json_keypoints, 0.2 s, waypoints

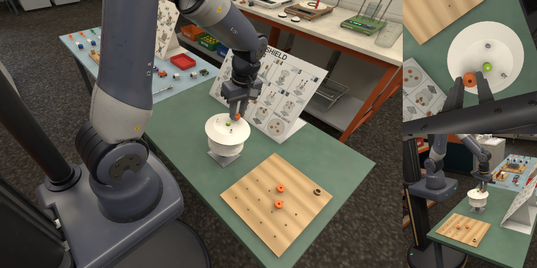R 446 2 182, -1 0 -100, -96 26 1, 23. Base. Camera 11 -330 644, 45 52 -72, 77 -64 2
{"arm": {"points": [446.4, 1.9, 301.6, 466.4, -3.7, 181.5, 424.8, 7.7, 181.8]}, "base": [0.0, 0.0, 0.000]}

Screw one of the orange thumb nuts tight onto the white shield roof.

{"arm": {"points": [446.8, 1.9, 301.4, 459.9, -10.5, 181.2, 432.3, 15.1, 181.5]}, "base": [0.0, -0.1, 0.000]}
